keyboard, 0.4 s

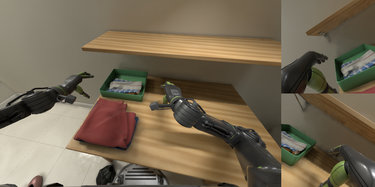R 121 376 345, -10 87 48, 9 -47 88, 96, tips 15 -12 123, 21 104 125, 4 107 125, -13 107 122, -28 104 102. L -285 348 393, 22 81 55, -7 58 -81, 96, tips 15 12 123, 21 -106 124, 4 -106 126, -12 -107 122, -28 -104 102. Base. Head 0 46. Camera 536, 0 72 70, 100 0 0

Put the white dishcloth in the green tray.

R> d27 f10 s5 k3 q1 L> a7 s5 k1 q1
